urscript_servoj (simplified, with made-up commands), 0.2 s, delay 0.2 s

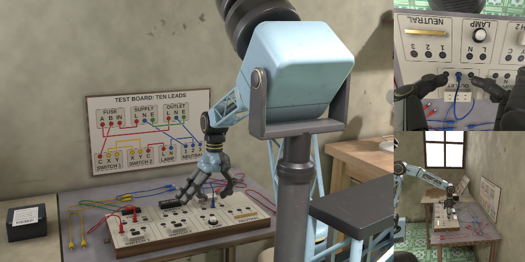R joints 3 10 -8 108 4 66 -91, 588 -87 903, -7 4 -100, 20 98 3, 48, tips 0 -36 160, 30 125 157, 0 35 163, -30 124 157. Torso joints 239. Camera -469 645 1519, 82 -51 -27, -53 -85 0
servoj([0.0481, 0.1806, -0.1480, 1.8924, 0.0625, 1.1479, -1.5970])
rq_move(174)
set_thumb([0.000, -0.036, 0.160])
set_index([0.030, 0.125, 0.157])
set_middle([0.000, 0.035, 0.163])
set_ring([-0.030, 0.124, 0.157])
set_torso([0.239])

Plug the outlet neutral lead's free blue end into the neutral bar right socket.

servoj([0.0460, 0.1312, -0.1465, 1.8771, 0.0534, 1.2133, -1.5870])
rq_move(178)
set_thumb([0.000, -0.034, 0.159])
set_index([0.030, 0.124, 0.158])
set_middle([0.000, 0.032, 0.160])
set_ring([-0.030, 0.125, 0.157])
